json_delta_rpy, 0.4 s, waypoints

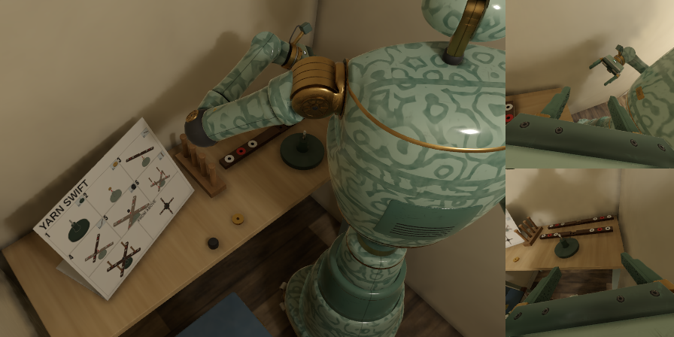R 289 -106 224, 50 71 -49, 82 -57 0, 110. L 329 161 361, 6 -91 -42, -97 -15 19, 70. Base. Camera -690 325 1261, 60 4 -80, 7 -100 0

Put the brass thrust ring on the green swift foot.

{"right": {"position": {"x": -0.1, "y": 0.0, "z": 0.0}}, "left": {"position": {"x": -28.1, "y": 16.4, "z": -29.4}, "rotation": {"roll": 6.3, "pitch": -10.6, "yaw": -25.1}, "grip": 0.51}}
